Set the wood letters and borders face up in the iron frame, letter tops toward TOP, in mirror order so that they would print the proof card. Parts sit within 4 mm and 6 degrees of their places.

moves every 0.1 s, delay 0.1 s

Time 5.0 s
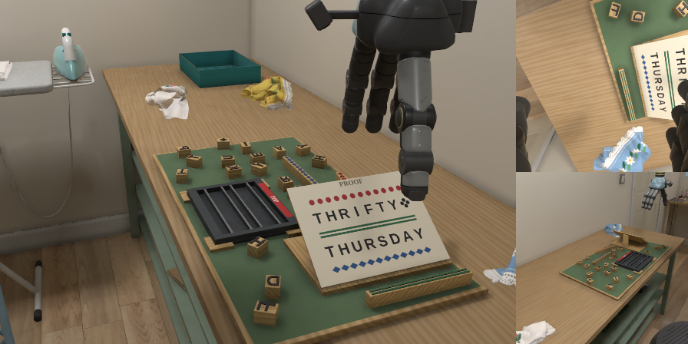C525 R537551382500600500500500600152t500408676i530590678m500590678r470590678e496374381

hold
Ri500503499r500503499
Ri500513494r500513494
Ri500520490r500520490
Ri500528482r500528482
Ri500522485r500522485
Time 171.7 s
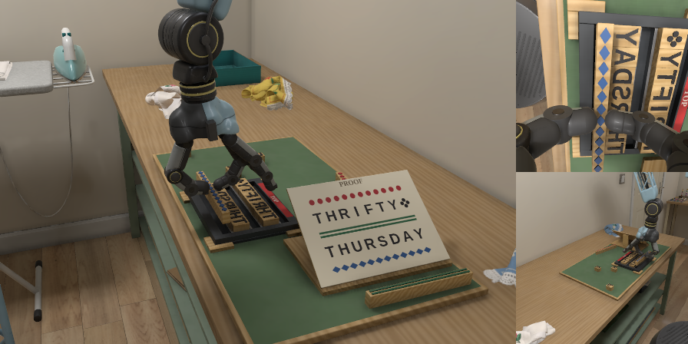C525 R480605459509600504593490535007t500483658i530608670m500513660r470603672e503426478

R500510499502500501500
R500508499
R501506499
R501503499
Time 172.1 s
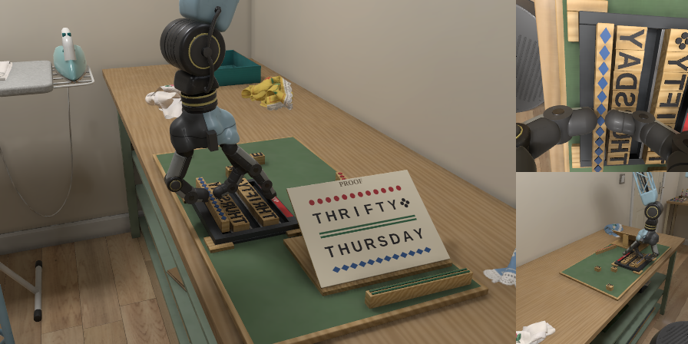C525 R480608459508600506593491535007t500483658i530608670m500513660r470603672e505430475

R501502497
R500502498499500499500
R500503500
R500505501498500499500
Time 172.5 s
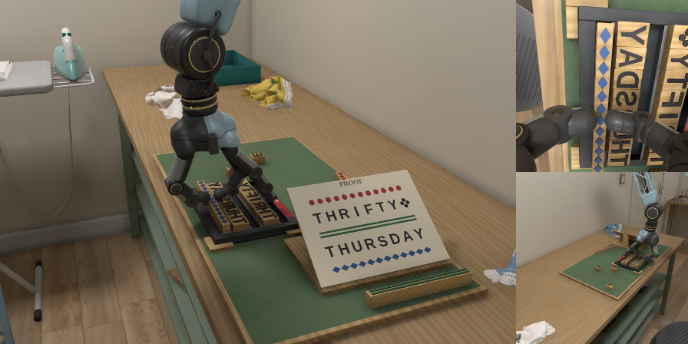C525 R480609459508600505593490535007t500483658i530608670m500513660r470603672e506431475

R500505500
R499504500
hold
hold
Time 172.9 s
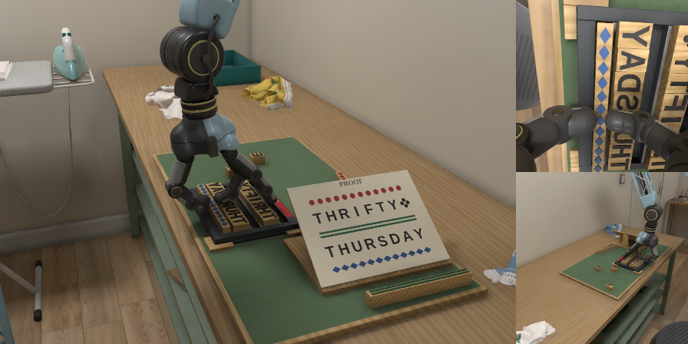C525 R480611459509600504593490535007t500483658i530608670m500513660r470603672e504433478

hold
hold
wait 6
Rt500501499i500502499m500498499
Rt500499500i500501500m500501500
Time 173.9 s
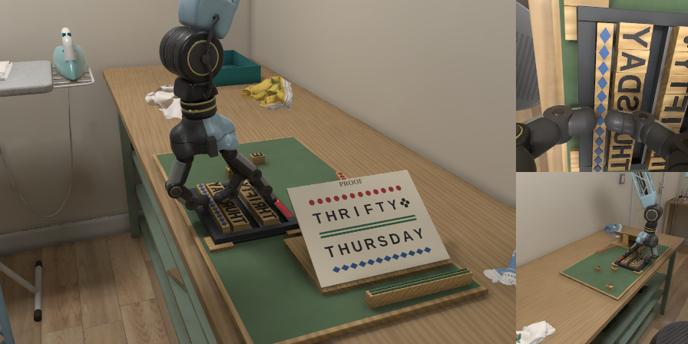C525 R480611459509600504593490535007t500483658i530608670m500513660r470603672e504433479

hold
Rt500499500
Rt500498500m500502500
Rt500499500
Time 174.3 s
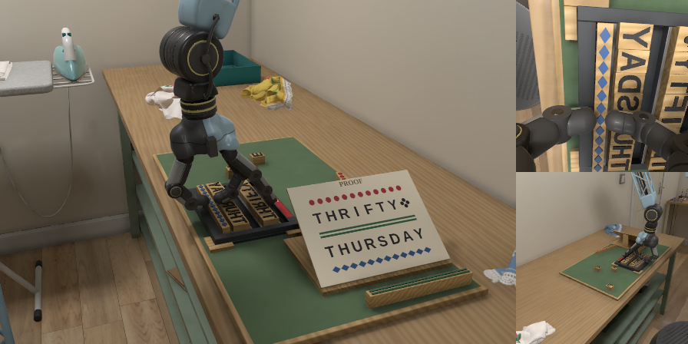C525 R480611459509600504593490535008t500482658i530608670m500513659r470603672e504433479

Rm500502500
hold
hold
R500488500t500498500m500502500
R501476499t500497500m500503500
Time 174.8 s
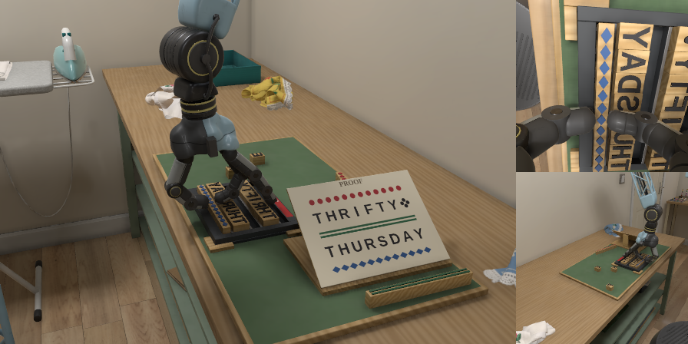C525 R480611459509600504593490535011t500481658i530608670m500515659r470603672e504433479

R507472496499503500500i500504497m500503500r500505497
R514477491499508500500i500508494r500513492
R524475486500513501500i500511492r500514491
R531469482500516501500i500509493r500513491
